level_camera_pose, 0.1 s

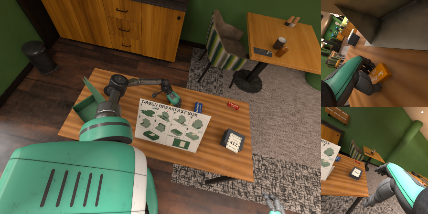R 447 705 -39, 10 90 42, 51 -41 75, 96, tips 15 -9 124, 21 103 125, 4 102 125, -12 103 122, -28 102 104. L 183 1042 597, 16 98 15, -67 0 74, 42, tips 16 -19 124, 21 -76 125, 4 -76 125, -12 -75 122, -27 -75 110. Base. Camera 1065, 8 87 48, 100 -9 0
R612676240510590542551459575096t500500500i500500500m500500500r500500500l500500500 L546760399516598515433500574042t500500500i500500500m500500500r500500500l500500500 B500500500

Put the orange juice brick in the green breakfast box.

Rt500501500i500500499 L546760399516598515433500574026t500483497i500512498m500506499r500504499l500504500
